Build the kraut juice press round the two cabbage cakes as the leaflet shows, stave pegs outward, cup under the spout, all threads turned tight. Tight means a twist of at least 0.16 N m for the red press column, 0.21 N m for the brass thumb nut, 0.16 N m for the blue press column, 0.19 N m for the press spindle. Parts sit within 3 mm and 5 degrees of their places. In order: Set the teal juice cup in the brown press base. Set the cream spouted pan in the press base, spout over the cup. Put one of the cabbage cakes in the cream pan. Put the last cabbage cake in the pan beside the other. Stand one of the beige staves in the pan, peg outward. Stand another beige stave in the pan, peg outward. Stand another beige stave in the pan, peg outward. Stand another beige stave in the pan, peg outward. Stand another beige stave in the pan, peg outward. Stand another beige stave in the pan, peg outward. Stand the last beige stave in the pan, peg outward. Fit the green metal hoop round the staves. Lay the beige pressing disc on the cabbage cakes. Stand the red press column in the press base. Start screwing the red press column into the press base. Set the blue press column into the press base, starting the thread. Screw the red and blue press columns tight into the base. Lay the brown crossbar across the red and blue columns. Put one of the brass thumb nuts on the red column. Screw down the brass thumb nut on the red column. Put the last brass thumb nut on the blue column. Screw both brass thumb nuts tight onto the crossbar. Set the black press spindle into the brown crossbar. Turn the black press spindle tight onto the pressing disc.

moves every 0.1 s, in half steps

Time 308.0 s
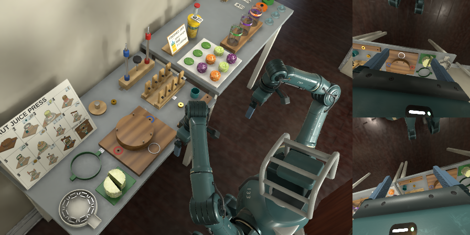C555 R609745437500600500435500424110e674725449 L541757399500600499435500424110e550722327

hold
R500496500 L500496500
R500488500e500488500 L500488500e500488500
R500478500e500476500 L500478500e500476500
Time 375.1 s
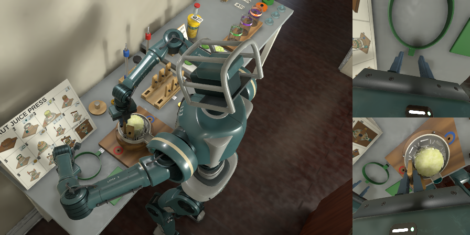C555 R477806448500600500585500552011e524726502 L424839396500600500580500440039e454747336

R502514499
R502510499
hold
hold
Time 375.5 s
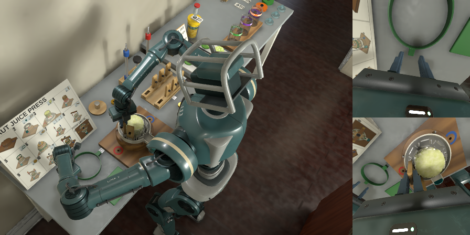C555 R477808448500600500585500552011e524727501 L424838396500600500580500440039e454747336

R502504499500500500515
hold
hold
hold
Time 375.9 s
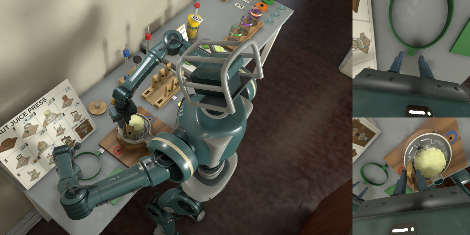C555 R477808447500600500585500552026e523727501 L424839396500600500580500440039e454747336

R500490500
R500472500
R506452508500494500508
R516438525500482500500
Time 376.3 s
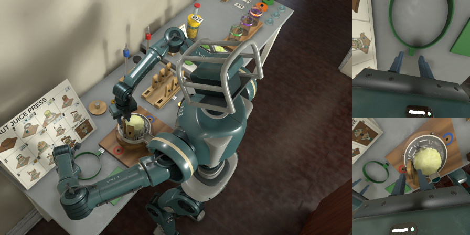C555 R478801449500600500584500555034e525724502 L424839396500600500580500440039e454747336

R534446550499462498500
R554472577499440498500
R567498598500424500500
R572514606500420500500
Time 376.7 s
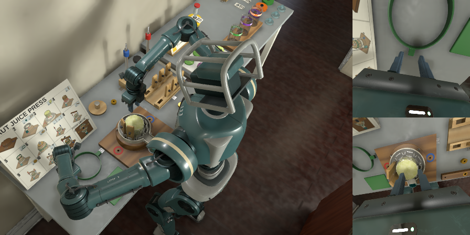C555 R489796466500600499551501586034e537721517 L424839396500600500580500440039e454747336

R575524606502418499500
R574530604502416499500
R574530604500416497500e602516562
R574530604500418497500e608516552
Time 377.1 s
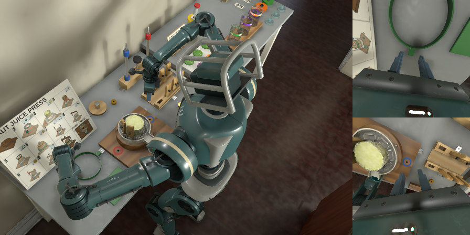C555 R503801485500600499501501600034e558725533 L424838396500600500580500440039e454747336

R572530606502418499500e611518543
R575532606502416499500e614524533
R573530603502418499500e614520523
R569530598500422497500e604520513
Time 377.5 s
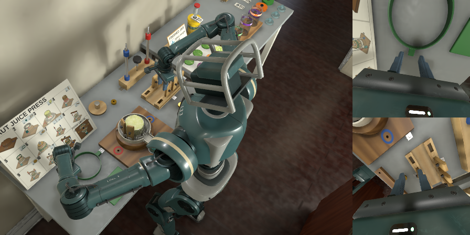C555 R519808507500600500445500583034e582729540 L424839396500600500580500440039e454747336

R555528579500436497500e578516505
R536522553502458499500
R517514527502476499500
R507506510
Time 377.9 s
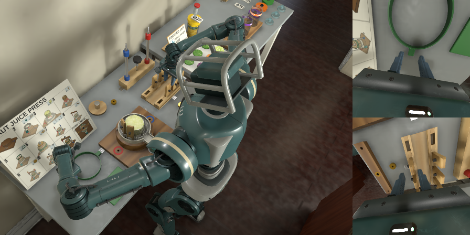C555 R527812520500600500420500560034e595732541 L424838396500600500580500440039e454747336

R501502502500498500500
hold
hold
R498502501
R498510501
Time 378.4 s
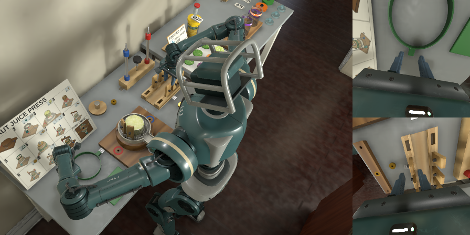C555 R527813520500600500419500559034e595732541 L424839396500600500580500440039e454747336

R498524501
R498536501
R498542501
R498544501500500500473
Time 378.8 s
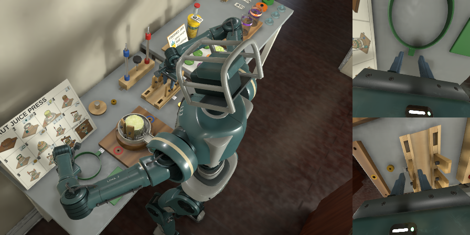C555 R527820520500600500419500559034e593735541 L424839396500600500580500440039e454747336

R500532503
R500518500
hold
hold
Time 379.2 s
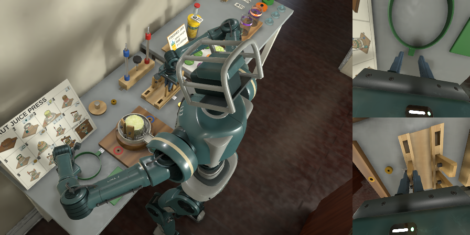C555 R527824520500600500419500559011e591737541 L424839396500600500580500440039e454747336

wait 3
R500492500
R500480500
R500456500
R500434497
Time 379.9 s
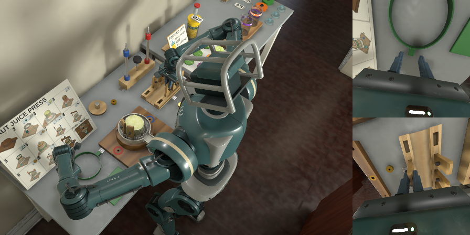C555 R527820520500600500419500559011e593735541 L424839396500600500580500440039e454747336

R495418486e510466497
R488414469500504500500e495462496
R476424441500508500500e470464497
R467438415500512500500e441466494
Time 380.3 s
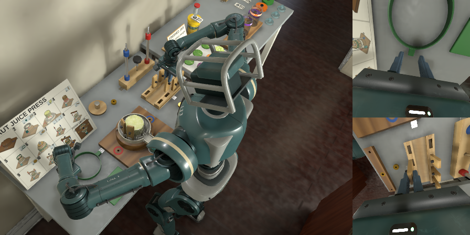C555 R524803514500600501421499562011e592728541 L424839396500600500580500440039e454747337

R461448400500514500500e420462489
R459452394498516501500e413460482
R458452392498516501500
R460454391498516501500
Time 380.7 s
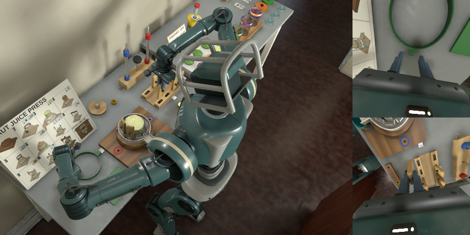C555 R516792492500600501428499570011e574720537 L424839396500600500580500440039e454747336

R460454391498516501500
R458454392498516501500
R458454392498516501500e411458439
R460454391498514501500e415456428
